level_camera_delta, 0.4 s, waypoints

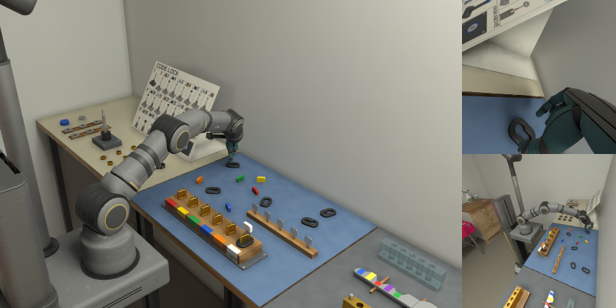R 8 786 1469, 0 100 0, 15 0 99, 27, tips 13 12 105, 13 67 105, 5 37 63. Base. Camera 823, 0 47 88, 100 -1 0

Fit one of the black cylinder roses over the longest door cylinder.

R505500498500502500499t500500500i500501500m500499499 B500500500
